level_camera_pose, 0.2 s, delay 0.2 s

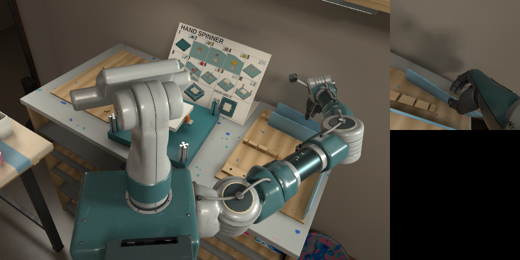R 522 766 943, 0 100 0, 65 0 76, 16, tips 15 31 124, 23 62 125, 6 62 125, -10 41 66, -21 39 60. Base. Camera 1708, 6 68 73, 100 -9 0
R631692486500600500565500576016t500500500i500500500m500500500r500500500l500500500 B500500500

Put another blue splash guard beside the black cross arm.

R630697486500600500565500576017
